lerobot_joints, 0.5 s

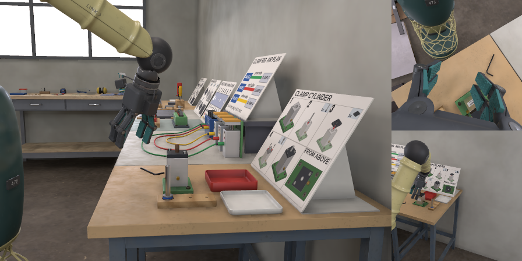R joints 158 15 30 111 -3 -69 64, 557 -30 144, -33 23 -91, 59 81 -1, 78. Torso joints 425. Camera 810 -923 315, -9 98 -16, 100 9 1
{"j1.pos": 158.1, "j2.pos": 15.2, "j3.pos": 29.8, "j4.pos": 110.7, "j5.pos": -2.5, "j6.pos": -68.7, "j7.pos": 64.4, "grip.pos": 69, "t1.pos": 425.0}

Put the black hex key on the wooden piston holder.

{"j1.pos": 150.2, "j2.pos": 7.5, "j3.pos": 35.2, "j4.pos": 108.5, "j5.pos": 6.7, "j6.pos": -58.2, "j7.pos": 71.1, "grip.pos": 25, "t1.pos": 424.3}
